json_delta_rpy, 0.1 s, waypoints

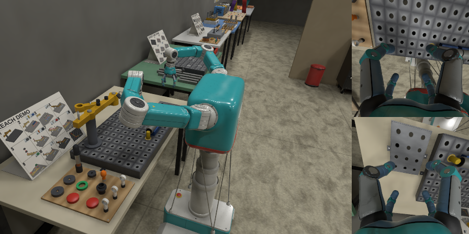R 395 -315 180, 0 1 -100, 54 84 1, 80, tips 0 -47 123, 47 0 123, 0 47 123, -47 0 123. L 379 232 203, 0 -2 -100, 81 -59 1, 81, tips 0 47 123, 47 0 123, 0 -47 123, -47 0 123. Base. Camera -127 1242 868, 24 -83 -50, -94 -32 7

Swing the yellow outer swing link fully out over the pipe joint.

{"right": {"position": {"x": 0.3, "y": -0.1, "z": 0.5}, "rotation": {"roll": 0.4, "pitch": 0.1, "yaw": -0.5}, "index": {"index_x": 1.4, "index_y": 0.0, "index_z": -0.2}, "middle": {"middle_x": 0.0, "middle_y": -0.1, "middle_z": 0.0}, "ring": {"ring_x": -0.2, "ring_y": 0.0, "ring_z": 0.0}}, "left": {"position": {"x": 5.6, "y": 43.5, "z": 18.1}, "rotation": {"roll": 0.3, "pitch": 0.0, "yaw": 0.3}, "thumb": {"thumb_x": 0.0, "thumb_y": 0.6, "thumb_z": -0.1}, "index": {"index_x": 0.2, "index_y": 0.0, "index_z": 0.0}, "middle": {"middle_x": 0.0, "middle_y": -0.6, "middle_z": 0.1}, "ring": {"ring_x": -1.0, "ring_y": 0.0, "ring_z": -0.2}}, "base": {"forward": -0.1, "left": 0.0, "turn_left": 0.0}}
